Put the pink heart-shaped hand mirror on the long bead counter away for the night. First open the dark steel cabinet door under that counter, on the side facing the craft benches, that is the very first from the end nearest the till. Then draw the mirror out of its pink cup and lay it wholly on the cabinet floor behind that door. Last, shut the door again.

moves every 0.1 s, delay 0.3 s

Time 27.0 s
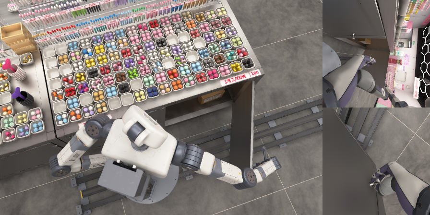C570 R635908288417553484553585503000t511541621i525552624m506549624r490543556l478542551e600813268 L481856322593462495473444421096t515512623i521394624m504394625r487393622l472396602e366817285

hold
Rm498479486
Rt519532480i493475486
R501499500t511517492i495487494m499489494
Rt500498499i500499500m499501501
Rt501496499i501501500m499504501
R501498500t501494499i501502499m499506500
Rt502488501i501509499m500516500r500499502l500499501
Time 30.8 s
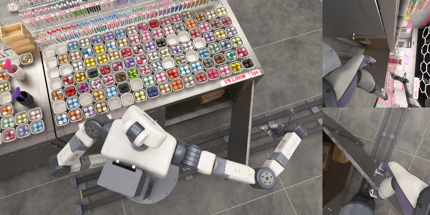C570 R643838343421559517561577519040t515520624i523574625m506574625r490540566l479539560e611785267 L481856322592462495473444421096t515512623i521394624m504394625r487393622l472396602e366817285

R463476549503501500500
R462477549
R461477548502502500500
R461478548502502500500
R461479547501503500500
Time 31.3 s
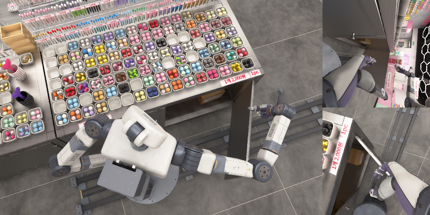C570 R626825369422559521562575523040t515520624i523574625m506574625r490540566l479539560e612791277 L481856322592462495473444421096t515512623i521394624m504394625r487393622l472396602e366817285

R463479544500503500500
R466480541499504500500
R471482536499504500500
R477485530499503500500
R482488523500503500500
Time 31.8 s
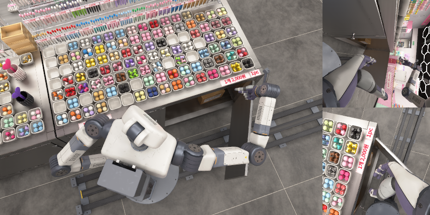C570 R605813394423559526564574520040t515520624i523574625m506574625r490540566l479539560e609798301 L481856322592462495473444421096t515512623i521394624m504394625r487393622l472396602e366817285

R485490519500503500500
R490493512
R495497506
hold
R501500500
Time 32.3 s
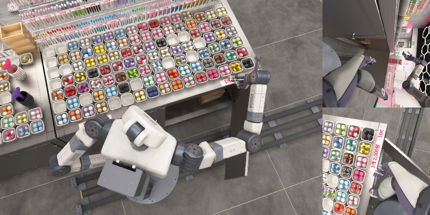C570 R596807406425559529565574516040t515520624i523574625m506574625r490540566l479539560e606798314 L481856322592462495473444421096t515512623i521394624m504394625r487393622l472396602e366817285

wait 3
Rt500499500i500501501
Rt500492501i499509502m499492497
Rt500481501i496520501m499478480
Rt500473499i495524499m500471460
Rt500476498i494522497m501480455
